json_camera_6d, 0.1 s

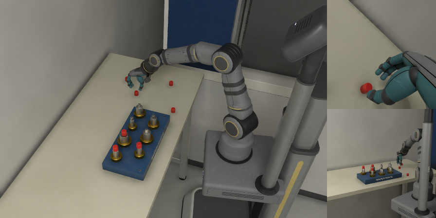R -122 -98 1647, -3 72 69, -87 -36 33, 31, tips 12 18 104, 20 61 105, 5 61 105. Base. Camera 1118, 2 -72 -69
{"arm": {"position": [-0.122, -0.098, 1.647], "rotation": [-0.485, 0.594, -0.642, -0.874, -0.356, 0.331], "gripper": 0.031, "thumb": [0.012, 0.018, 0.104], "index": [0.020, 0.061, 0.105], "middle": [0.005, 0.061, 0.105]}, "base": [0.000, 0.000, 0.000]}

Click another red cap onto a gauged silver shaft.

{"arm": {"position": [-0.123, -0.082, 1.662], "rotation": [-0.485, 0.600, -0.636, -0.874, -0.350, 0.337], "gripper": 0.031, "thumb": [0.013, 0.017, 0.104], "index": [0.020, 0.061, 0.105], "middle": [0.005, 0.061, 0.105]}, "base": [0.000, 0.000, 0.000]}
